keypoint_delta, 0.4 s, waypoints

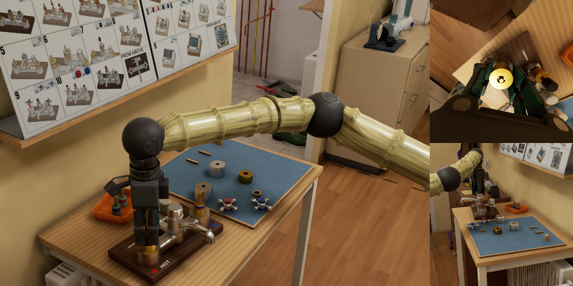R -130 673 860, 0 100 0, -6 0 100, 39. Base. Camera 781, 1 46 89, 100 -3 0

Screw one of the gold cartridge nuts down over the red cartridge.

R500509500500501510501501491 B500500500
